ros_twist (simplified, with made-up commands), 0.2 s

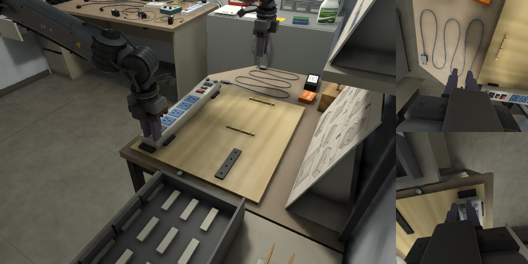R 201 -195 66, 0 0 -100, -100 0 0, 22. L 322 322 142, 0 0 -100, 0 -100 0, 22. Base. Camera 616 -615 531, -41 66 -63, 86 51 -3

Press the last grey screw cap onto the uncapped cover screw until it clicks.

right_twist: {linear: {x: 0.056, y: -0.023, z: 0.076}, angular: {x: 0.00, y: 0.00, z: 0.00}}
right_gripper: {position: 0.031}
left_twist: {linear: {x: 0.000, y: 0.000, z: 0.000}, angular: {x: 0.00, y: 0.00, z: 0.00}}
left_gripper: {position: 0.022}
cmd_vel: {linear: {x: 0.000, y: 0.000}, angular: {z: 0.00}}
